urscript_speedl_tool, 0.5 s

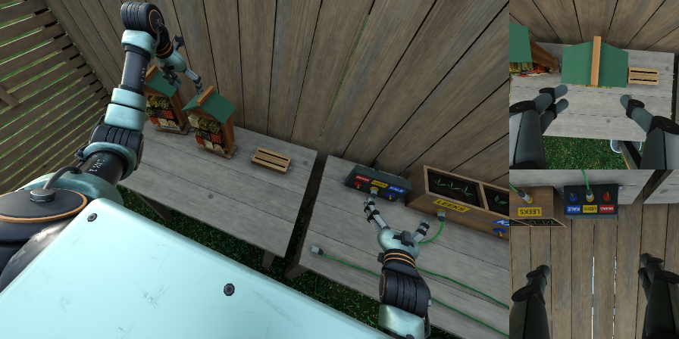R 414 544 213, 45 28 85, -89 7 45, 126, tips 0 -75 146, 12 74 147, -12 74 147. L -239 405 641, 13 93 33, 93 0 -37, 76, tips 0 47 146, 12 -46 147, -12 -46 147. Base. Camera 841, 0 83 56, 100 0 0

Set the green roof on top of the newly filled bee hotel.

speedl(in_tool([0.000, 0.000, 0.001, 0.00, 0.00, 0.00]), a=5) # right
rq_move(0) # right
set_thumb([0.000, 0.000, 0.000]) # right
set_index([0.000, 0.000, 0.000]) # right
set_middle([0.000, 0.000, 0.000]) # right
speedl(in_tool([-0.028, 0.002, -0.029, 0.04, 0.00, 0.02]), a=5) # left
rq_move(94) # left
set_thumb([0.000, 0.000, 0.000]) # left
set_index([0.000, 0.000, 0.000]) # left
set_middle([0.000, 0.000, 0.000]) # left
set_base([0.000, 0.000, 0.000])
